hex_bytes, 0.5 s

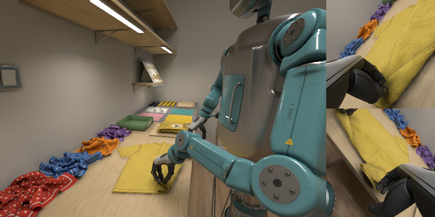R 200 367 829, 24 97 -1, -97 24 2, 31, tips 15 24 124, 21 70 125, 4 70 125. L 8 414 554, 0 100 0, 83 0 -56, 0, tips 16 -42 122, 21 -56 124, 4 -58 124. Base. Camera 1220, 0 22 98, 100 -1 0

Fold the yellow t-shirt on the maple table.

800800800800800800AC88008008008008008008008008007F984B7587AD809703FFF8097EA8047FD8178058008217FA800800800
